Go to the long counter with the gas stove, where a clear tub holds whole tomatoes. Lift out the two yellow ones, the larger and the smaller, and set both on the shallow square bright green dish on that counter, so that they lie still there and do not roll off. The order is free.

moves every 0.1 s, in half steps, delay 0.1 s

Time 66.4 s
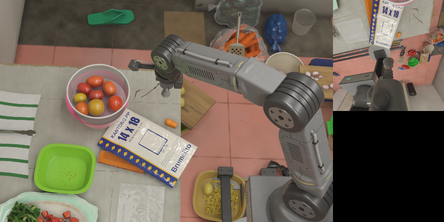C562 R519833444500600500502500600040e581750392

hold
B500495500
B500482500
B500466500
B500455500
B500451500
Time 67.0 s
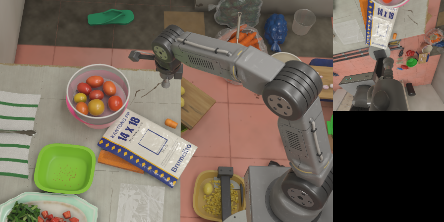C562 R519833457500600500502500600040e582750405

B499454500
B499465500
B501481500
hold
hold
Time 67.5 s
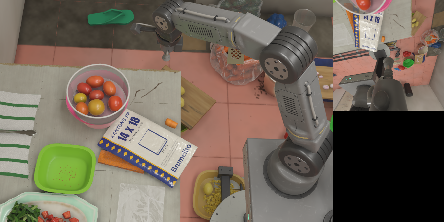C562 R519833473500600500502500600040e582750422

hold
hold
hold
hold
R480508494500500502500
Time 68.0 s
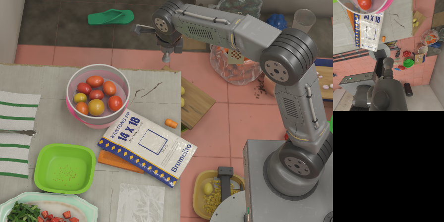C562 R520833472500600500502500600040e582750421

R458516486501500504500
R441524479499500504500
R430532476499500506500
R421540475502500508500
R419542474502500508500
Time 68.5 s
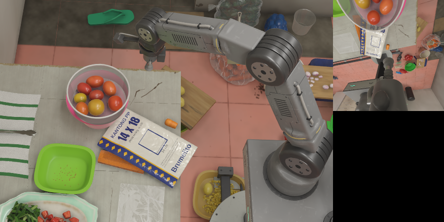C562 R503841467495600500502500600040e572755423

R419546474500500508500
R421550473500500508500
R423552473500500508500
R425552474500500508500
R432550477501500506500
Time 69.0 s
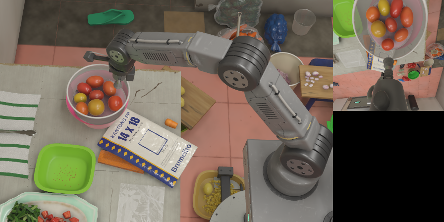C562 R481855459488599500502500600040e557767425

R443548481501500504500
R456538486
R472526491
R487514495
R495506497
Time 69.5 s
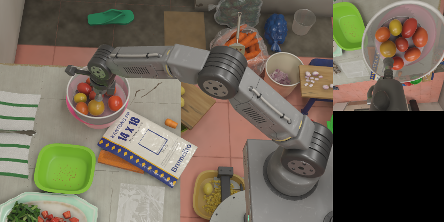C562 R470864456487599500501500600040e549776425

R498500500
hold
hold
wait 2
R498516500500500500460
R496530501
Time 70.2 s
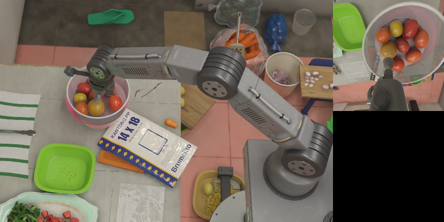C562 R470865456486599500502500600040e548777426

R494532501
R496526501
R498520500
R498514500
hold
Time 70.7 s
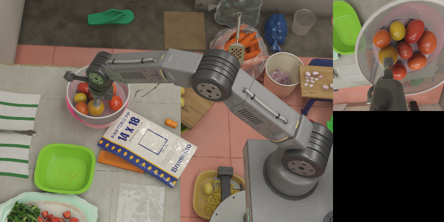C562 R469871456486599500502500600000e546780427

hold
hold
hold
R500488500
R500472498
R499454496
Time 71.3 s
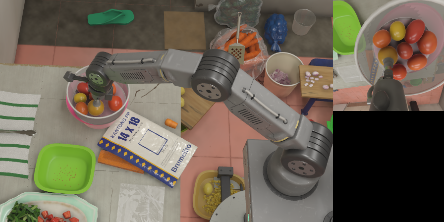C562 R469870456486599500501500600000e547779426

R496440493
R490428480
R481422465
R470438445
R465464430
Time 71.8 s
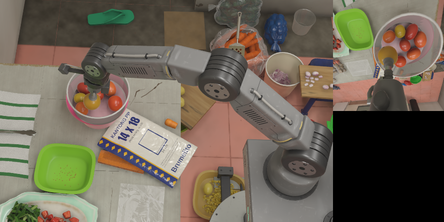C562 R466852450486599500502500600000e549773421

R459494421
R459522419
R462544424
R463554428
R466562435
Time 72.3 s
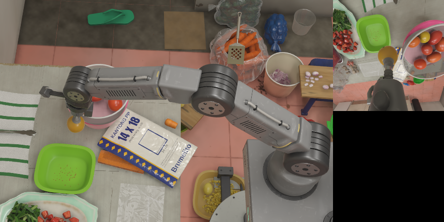C562 R455856428487599500501500600000e542780412

R470572441
R475576448
R478578453
R482576463
R486570472
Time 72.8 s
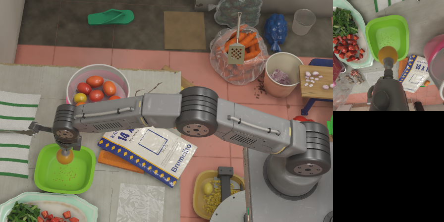C562 R448876413487599500502500600000e534795405

R491556484
R494540491
R497522495
R500508498
hold
